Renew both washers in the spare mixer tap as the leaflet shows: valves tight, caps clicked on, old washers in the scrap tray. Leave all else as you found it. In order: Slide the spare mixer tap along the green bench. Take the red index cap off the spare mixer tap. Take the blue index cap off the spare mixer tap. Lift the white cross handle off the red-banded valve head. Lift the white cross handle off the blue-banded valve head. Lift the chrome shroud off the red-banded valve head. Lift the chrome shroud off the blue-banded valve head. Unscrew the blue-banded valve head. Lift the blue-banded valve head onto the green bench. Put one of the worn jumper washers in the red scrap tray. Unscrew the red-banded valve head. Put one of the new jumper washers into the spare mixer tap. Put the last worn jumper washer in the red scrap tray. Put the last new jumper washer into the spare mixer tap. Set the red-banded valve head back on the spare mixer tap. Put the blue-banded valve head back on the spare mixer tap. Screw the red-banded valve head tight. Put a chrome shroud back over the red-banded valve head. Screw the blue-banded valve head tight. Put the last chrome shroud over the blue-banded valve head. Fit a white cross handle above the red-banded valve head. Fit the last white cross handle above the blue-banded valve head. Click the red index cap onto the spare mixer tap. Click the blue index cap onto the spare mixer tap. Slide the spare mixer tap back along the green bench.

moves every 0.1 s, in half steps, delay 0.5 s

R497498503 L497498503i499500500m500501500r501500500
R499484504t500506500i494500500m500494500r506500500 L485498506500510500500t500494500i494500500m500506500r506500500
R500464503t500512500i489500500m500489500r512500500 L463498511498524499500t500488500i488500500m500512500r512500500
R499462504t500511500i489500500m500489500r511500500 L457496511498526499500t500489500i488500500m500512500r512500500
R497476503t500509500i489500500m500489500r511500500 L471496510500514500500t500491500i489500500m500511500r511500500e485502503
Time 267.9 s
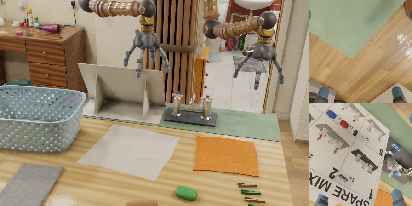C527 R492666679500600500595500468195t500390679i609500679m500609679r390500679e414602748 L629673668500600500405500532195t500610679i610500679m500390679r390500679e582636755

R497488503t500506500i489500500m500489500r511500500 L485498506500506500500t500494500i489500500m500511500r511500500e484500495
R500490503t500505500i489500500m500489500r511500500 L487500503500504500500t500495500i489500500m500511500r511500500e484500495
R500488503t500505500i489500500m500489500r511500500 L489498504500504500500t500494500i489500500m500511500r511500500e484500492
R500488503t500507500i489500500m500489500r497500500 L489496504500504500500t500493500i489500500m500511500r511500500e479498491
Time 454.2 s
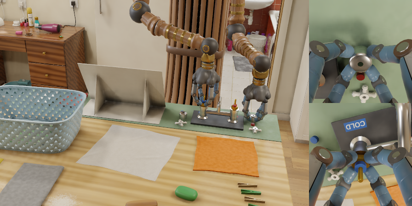C527 R564703660500600501523501403022t500479679i521501678m502521678r478500678e482608719 L627721658500600500584500555034t500528678i528500679m500475678r475500678e616641761

Lt502488494
R497498503498502499500 Lt502488494
Lt502488494
Lt502488494
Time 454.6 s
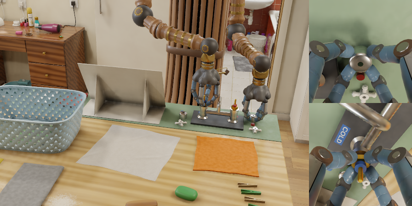C527 R564703659500600501448501414022t500479679i521501678m502521678r478500678e486614725 L627721658500600500584500555034t500528678i528500679m500475678r475500678e616641761

Rt501513493i482499490m496483491r517501491 Lt502488494
Rt500504499i494500498m499495498r505500498 Lt502488494
R497496503500496500500t500499500i501500500m500501500r499500500 Lt502488494
Rt500499500i501500500m500501500r499500500 Lt502488494
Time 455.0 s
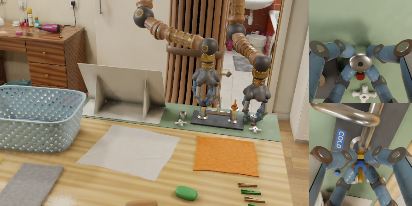C527 R564703659500600500435500424022t500479678i521501678m502521678r478501678e487616728 L627721658500600500584500555034t500528678i528500679m500475678r475500678e616641761

R497498503500496500500t500499499i501500499m500502499r498500499 Lt502488494
R499498502500494500500t500498499i502500499m500502499r498501499 Lt502488494
R500498503499486502500t500494499i506500499m499506500r494501500 Lt502488494
R499498504499466502500t500492500i508500500m499507501r493500501e496484483 Lt502488494
R499498504500444500500i506500501 Lt502488494
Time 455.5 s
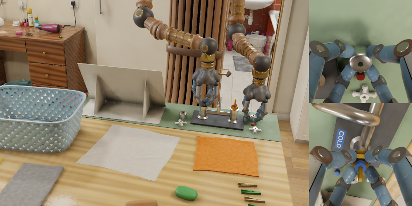C527 R564703659500600500436500423026t500477680i523501679m502522679r477500679e487616728 L627721658500600500584500555034t500528678i528500679m500475678r475500678e616641761

R499498502500424500500t500497500m499504500 Lt502488494
R500498503501408498500m499502500e488472470 Lt502488494
R499498502501400498500t500501500 Lt502488494
R499498502500400500500 Lt502488494
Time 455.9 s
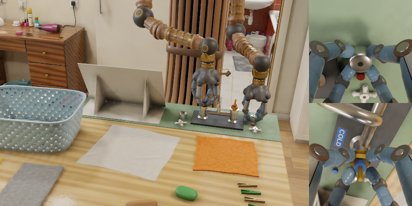C527 R564703660500600500443500418033t500473678i527501678m502526678r473501678e486616727 L627721658500600500584500555034t500528678i528500679m500475678r475500678e616641761

R497498503500400500500e491466467 Lt502488494
R499496502500400500500 Lt502488494
R499496502500402500500 Lt502488494
R500498503503402500500i500499500e497466469 Lt502488494
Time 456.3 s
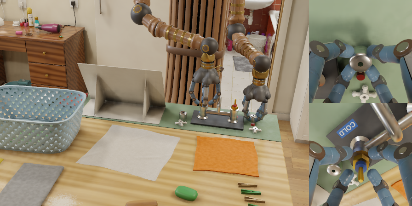C527 R564703659500600500502500400043t500468679i531501679m500531679r469500679e484611723 L627721658500600500584500555034t500528678i528500679m500475678r475500678e616641761

R499498502503400500500 Lt502488494
R499496502500400500500e499466473 Lt502488494
R497496503500400500500 Lt502488494
R497498503500400500500e502466476 Lt502488494
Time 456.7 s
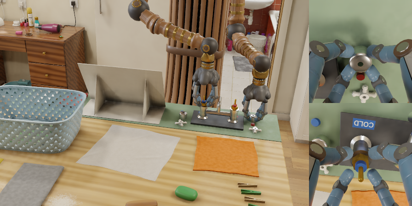C527 R564703659500600499571500430042t500469679i531501679m500531679r469500679e481604716 L627721658500600500584500555034t500528678i528500679m500475678r475500678e616641761

R500498503500400500500 Lt502488494
R500498503500402500500 Lt502488494
R499498502501404498500e506472479 Lt502488494
R497498503501404498500 Lt502488494
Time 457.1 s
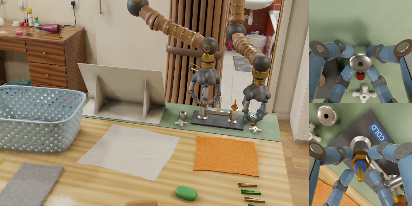C527 R564703659500600499600500499042t500469679i531500679m500531679r469500679e480597710 L627721658500600500584500555034t500528678i528500679m500475678r475500678e616641761

R499496502500404500500 Lt502488494
R500498503500406500500e511474483 Lt502488494r521501488
R497498503500406500500 Lt502488494
R499496502500406500500 Lt502488494
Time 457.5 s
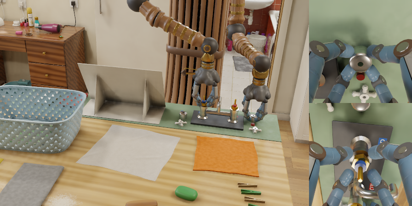C527 R564703660500600500573500569042t500469679i531500679m500531679r469500679e480590705 L627721658500600500584500555034t500528678i528500679m500475678r475500678e616641761

R497498503500406500500e511478486 Lt502488494i484498492
R497498503500404500500 Lt502488494
R499498502500404500500 Lt502488495r521501489
R500498503500406500500e512480489 Lt502488495
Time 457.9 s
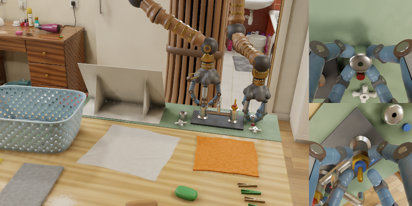C527 R564703659500600500508500600042t500469679i531500679m500531679r469500679e481584701 L627721658500600500584500555034t500528678i528500679m501475678r475500678e616641761

R499496502500432500500 Lt502488495
R499496502501470498500 Lt502488494m499518491
R497498503 Lt502488494
Lt502488494
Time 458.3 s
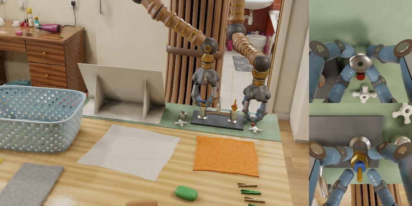C527 R564703660500600500438500579042t500469679i531500679m500531679r469500679e483579698 L627721658500600500584500555034t500528678i528500679m501475678r475500678e616641761

Ri499500500r501500500 Lt502488494
Rt500505500i494500500m500496500r506500500 Lt502488494
Lt502488494
R499498502499502502500t500505500i494500500m500495500r506500500 Lt502488494
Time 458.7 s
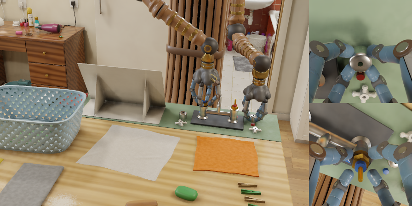C527 R564703659500600500412500548042t500469679i531500679m500531679r469500679e484576697 L627721658500600500584500555034t500528679i528500679m501475678r475500678e616641761

R499498502499504502500t500505500i494500500m500495500r506500500 Lt502488494
Rt500505500i494500500m500495500r506500500 Lt502488494
R499500504498502499500t500501500i494500500m500495500r506500500 Lt502488494
R499500504498512499500i494500499m500499500r502500499 Lt502488494
R497500503500528500500t500506497i492500496m500493496r508500496 Lt502488494
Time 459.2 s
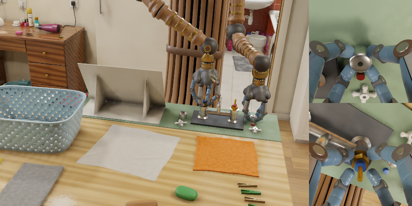C527 R564703660500600501412500548036t500473679i528500679m500529679r473500679e484576697 L627721658500600500584500555034t500528679i528500679m501475678r475500678e616641761

R497500503500550500500t500514494i483501490m499484491r518499490e501512506 Lt502488494
R500500503500574500500t500519490i475502484m499475486r527499484 Lt502488494
R500498503500588500500t500519490i474502484m499475486r528499483e489540522 Lt502488494
R499498504500594500500m499475485r527497483 Lt502488494
